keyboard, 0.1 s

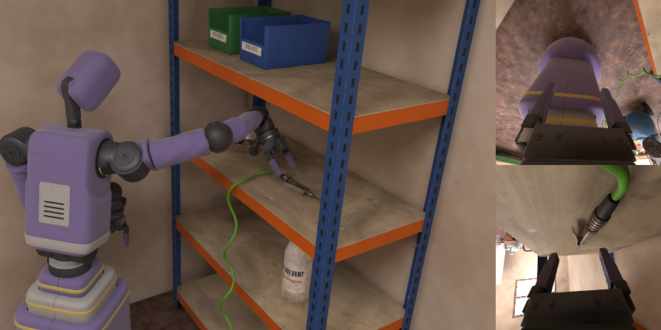R 143 664 1460, 50 77 -41, 64 0 77, 61. L -389 953 1472, 0 100 0, 98 0 -22, 68. Camera 1526, 2 41 91, 100 -4 0

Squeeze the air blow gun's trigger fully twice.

R> d5 f7 s1
